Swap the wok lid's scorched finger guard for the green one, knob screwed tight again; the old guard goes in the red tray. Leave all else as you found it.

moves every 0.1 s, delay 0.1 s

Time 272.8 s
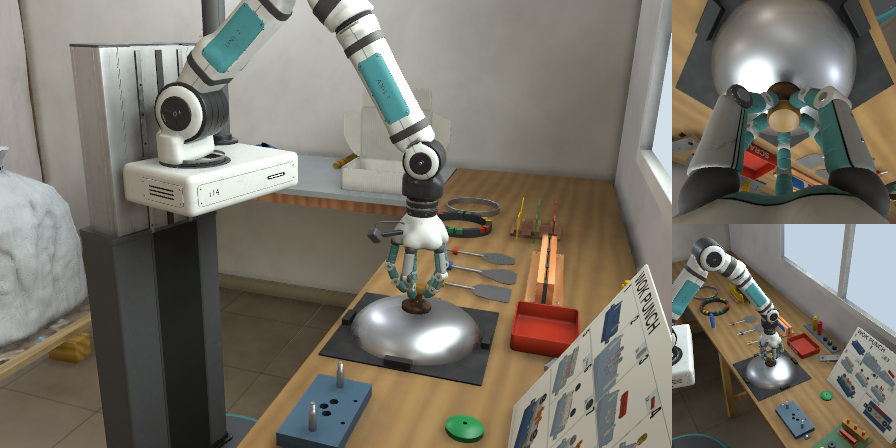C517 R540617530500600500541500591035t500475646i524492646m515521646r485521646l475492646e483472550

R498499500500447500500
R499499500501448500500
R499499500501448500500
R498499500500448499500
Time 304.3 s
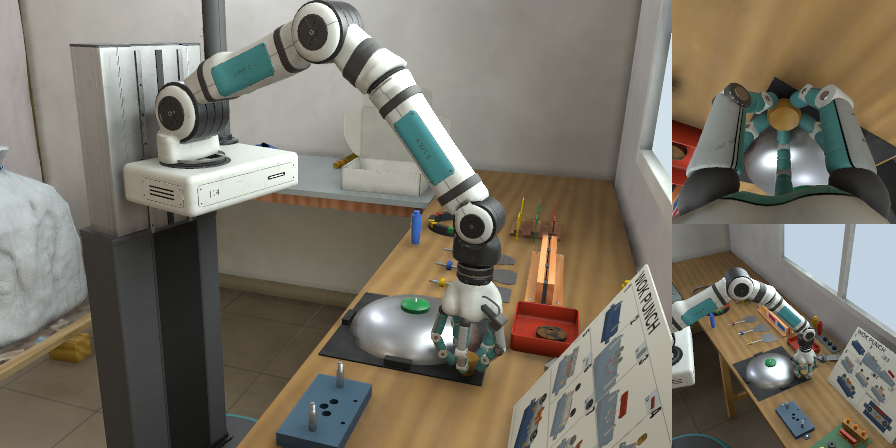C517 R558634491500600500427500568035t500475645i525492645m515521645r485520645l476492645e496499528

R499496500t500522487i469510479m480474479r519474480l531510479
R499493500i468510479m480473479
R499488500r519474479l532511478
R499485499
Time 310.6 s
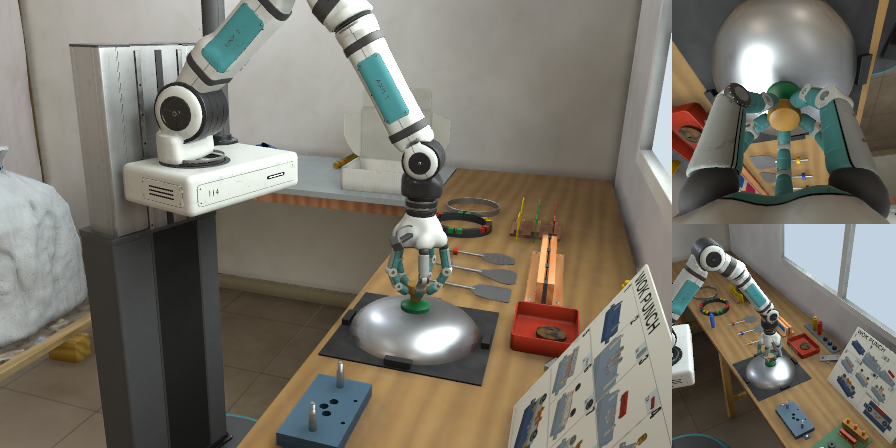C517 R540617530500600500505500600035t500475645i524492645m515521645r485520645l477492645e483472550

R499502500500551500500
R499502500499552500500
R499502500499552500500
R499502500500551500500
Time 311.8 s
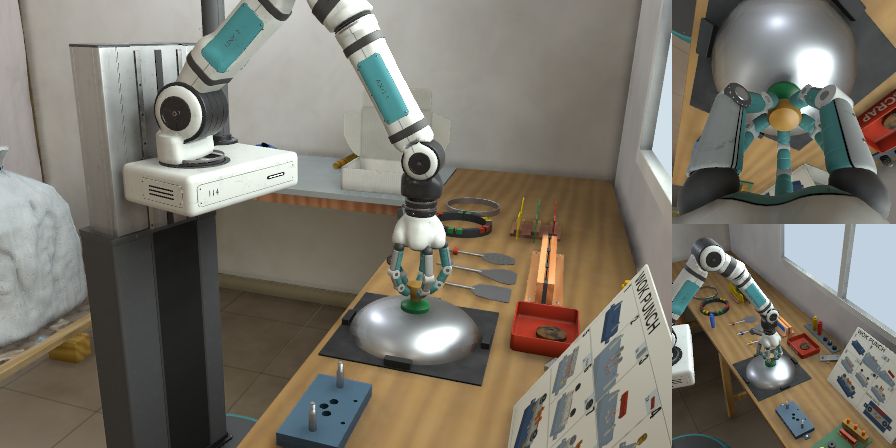C517 R540617530500600500569500427034t500475645i524492645m515521645r485520645l476492645e483472550

R500502500500552500500
R499502500500551500500
R499502500500551500500
R499502500500551500500
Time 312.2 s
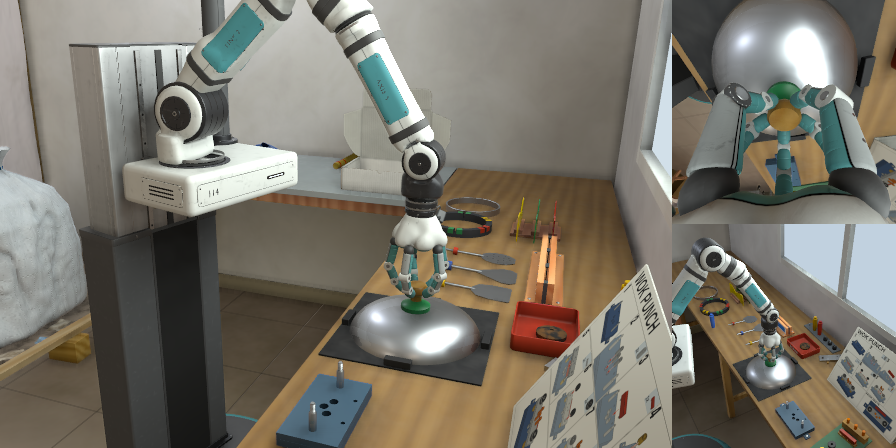C517 R540617530500600500498500400034t500475645i524492645m515521645r485520645l476492645e483472549

R499502499500551500500
R499501499500552500500
R499501499500552500500t500523486m480473478r521474479l533512477
R499502499500551500500
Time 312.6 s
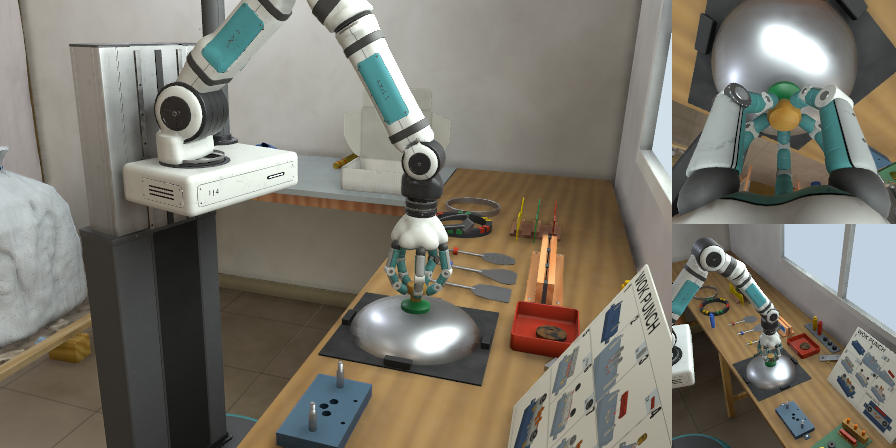C517 R540617530500600500428500430034t500475645i524492645m515521645r485520645l476492645e483472549

R499501499500551500500
R499501499500551500500t500524486i467510478m479472478r521473478
R499501499500538500500
R499501499500517500500
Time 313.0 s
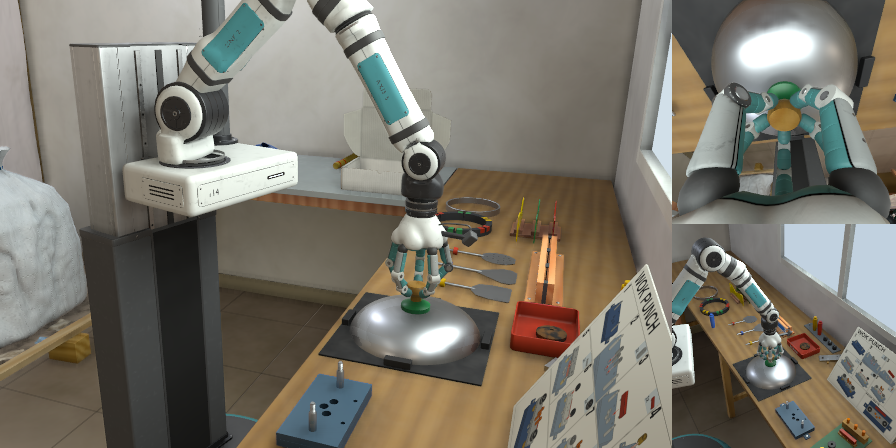C517 R540617530500600500400500500035t500475645i524492645m515521645r485521645l476493645e483472549

hold
R498501499500501499500
hold
Rt500522487i468510479m480473479r520474480l532511478
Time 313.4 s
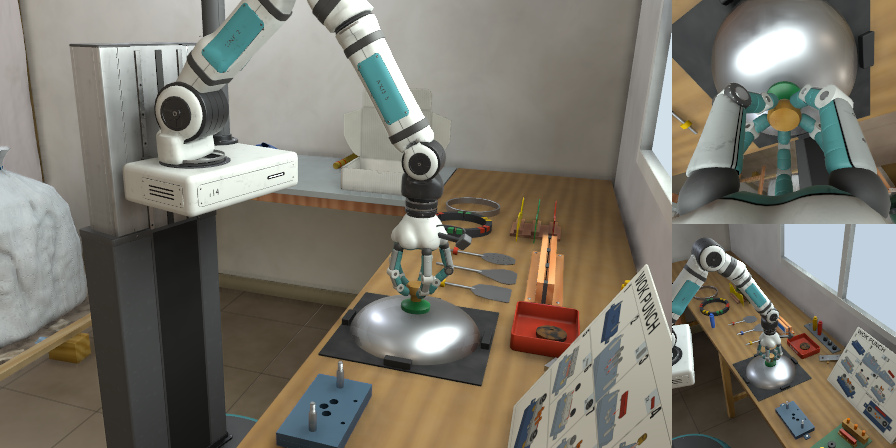C517 R540617530500600500401500516035t500475645i524492645m515521645r485521645l476493645e483472549

Rt500511495i484505492m489486492r510487492l517506492
Rt500499500i499500500m500499500r500499500l501500500
R499500499500499500500i501500500m500501500r500501500l499500500
hold
R499500500500498500500t500500499m500500499r500500499l500500499
R498498500500495500500t500499500i501499500m501500500r500500499l500500499
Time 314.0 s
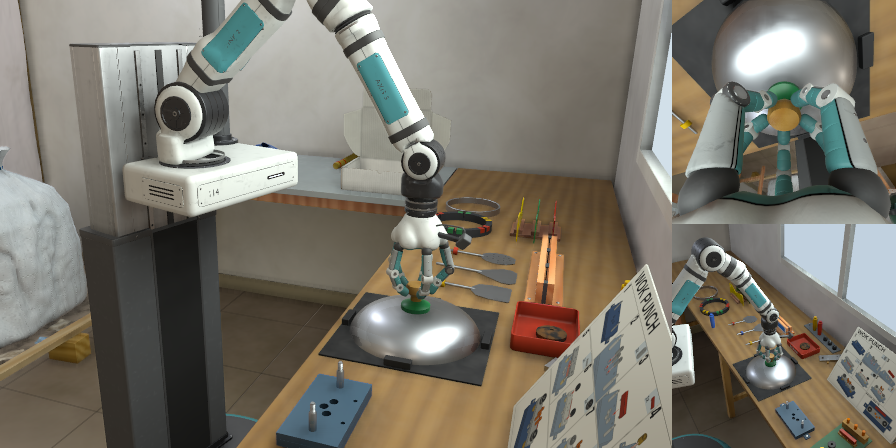C517 R540617530500600500401500515039t500473645i526492645m516523646r484523646l474492646e483472549

R498498500500482500500t500494500i505498500m504504500r497504500l495498500
R499499500500463500500t500491501i508497501m505506501r496506501l491497501
R499499500500452500500t500492501r496506501
R499499499500450500500t500496501l495498501
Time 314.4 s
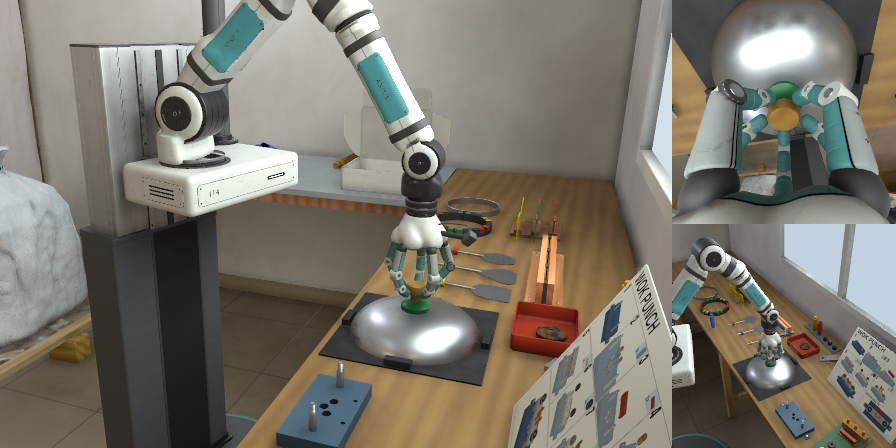C517 R540617530500600500401500484047t500468645i530490645m519526646r481525645l470490646e483472550

R499499499500449500500r499502501
R498499500500449500500
R498499500501449500500
R499499500501449500500
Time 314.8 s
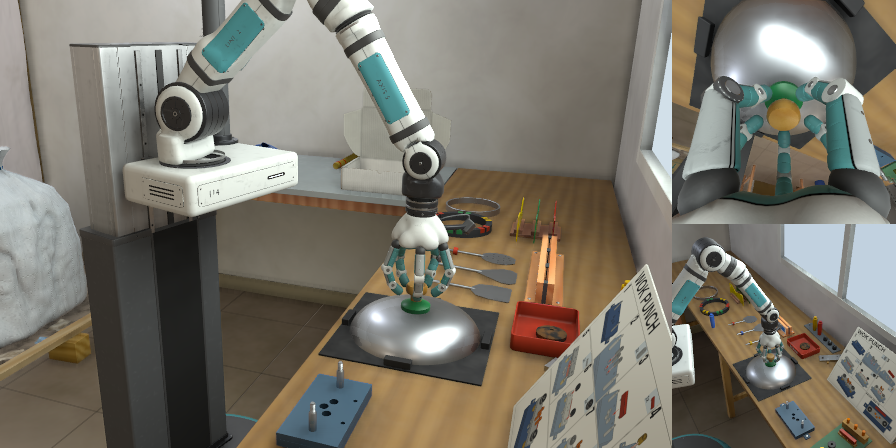C517 R540617530499600500441499420056t500464646i534489646m521529646r479529646l465489647e483472550

R499499500500449500500
R499499500500449499500
R499499500500449500500
R499499499500450500500
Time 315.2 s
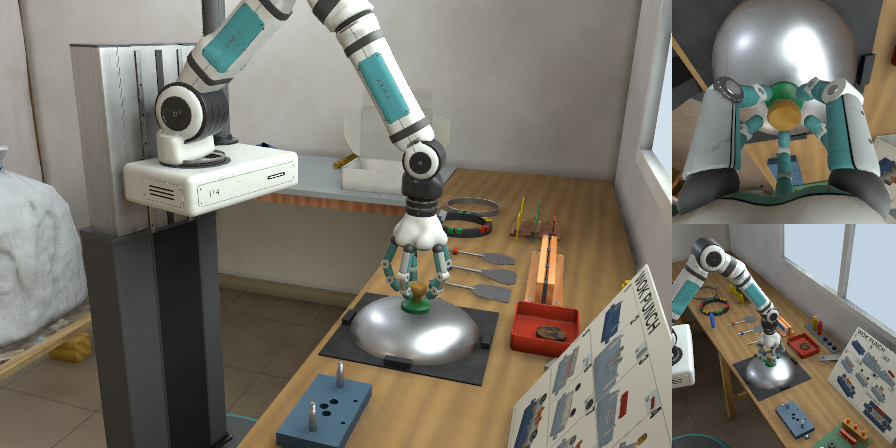C517 R540617530500600500515500401056t500464646i534489646m521529646r479529647l465489647e483472550

R499499499501450500500
R498499500500449500500
R499499500500449500500
R499499500500449500500
